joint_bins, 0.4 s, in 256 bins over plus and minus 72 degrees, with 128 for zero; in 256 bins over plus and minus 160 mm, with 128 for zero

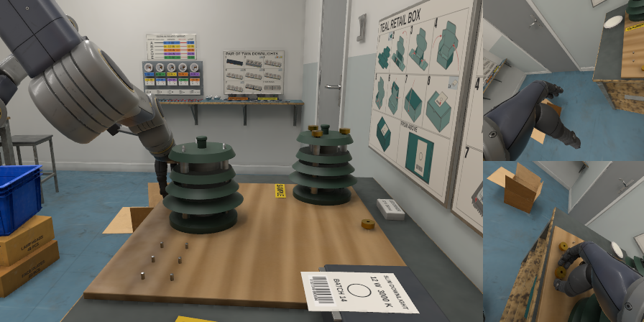R joints 50 38 -108 86 18 -42 32, 450 -54 29, 0 0 -100, 86 51 0, 29, tips 15 24 125, 24 68 126, 6 69 126, -10 40 66, -21 39 59. L joints 17 9 1 119 11 -92 -15, 435 274 219, 0 0 -100, -100 0 0, 96, tips 15 12 123, 21 -106 124, 4 -106 125, -13 -107 122, -28 -104 102. Torso joints 688. Base. Camera 67 -813 321, 60 76 -25, 79 -62 0

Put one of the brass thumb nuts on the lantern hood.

128 128 128 128 128 128 128 14 128 133 126 128 124 127 128 125 127 128 128 127 128 128 128 128 128 128 128 128 128 128 255 128 128 128 128 128 128 128 128 128 128 128 128 128 128 128 128 128 128 128
